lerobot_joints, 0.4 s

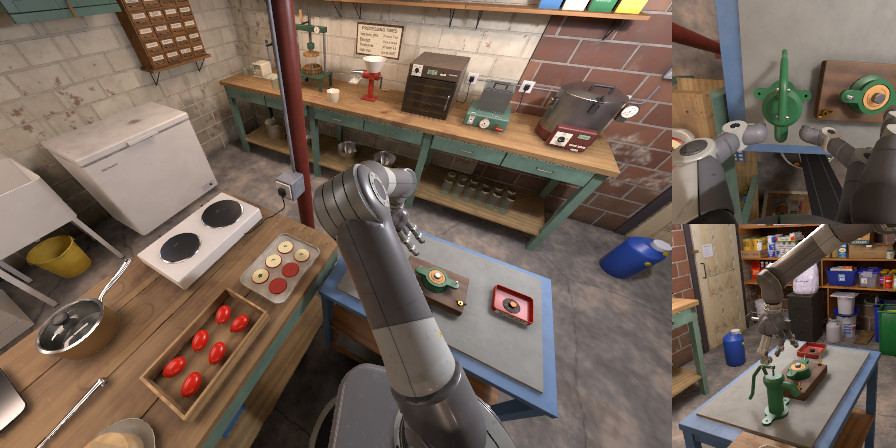R joints -46 52 -51 94 31 62 68, 657 105 1037, 7 -2 -100, -28 -96 0, 38, tips 0 -32 157, 30 125 157, 0 29 160, -30 121 160. Torso joints 903. Base. Camera 18 174 1772, 66 14 -74, 21 -98 0
{"j1.pos": -45.8, "j2.pos": 52.4, "j3.pos": -50.7, "j4.pos": 94.3, "j5.pos": 30.7, "j6.pos": 61.8, "j7.pos": 68.3, "grip.pos": 25, "thumb_x.pos": 0.0, "thumb_y.pos": -32.2, "thumb_z.pos": 157.4, "index_x.pos": 30.3, "index_y.pos": 124.8, "index_z.pos": 156.7, "middle_x.pos": 0.0, "middle_y.pos": 29.0, "middle_z.pos": 160.0, "ring_x.pos": -30.3, "ring_y.pos": 121.4, "ring_z.pos": 160.0, "t1.pos": 903.1, "forward.pos": 0.0, "left.pos": 0.0, "turn_left.pos": 0.0}

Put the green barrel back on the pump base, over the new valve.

{"j1.pos": -45.8, "j2.pos": 52.4, "j3.pos": -50.7, "j4.pos": 94.3, "j5.pos": 30.7, "j6.pos": 61.8, "j7.pos": 68.3, "grip.pos": 60, "thumb_x.pos": 0.0, "thumb_y.pos": -68.5, "thumb_z.pos": 178.9, "index_x.pos": 30.3, "index_y.pos": 102.6, "index_z.pos": 171.9, "middle_x.pos": 0.0, "middle_y.pos": 67.5, "middle_z.pos": 179.5, "ring_x.pos": -30.3, "ring_y.pos": 103.3, "ring_z.pos": 172.0, "t1.pos": 903.1, "forward.pos": -0.1, "left.pos": 0.0, "turn_left.pos": 0.0}
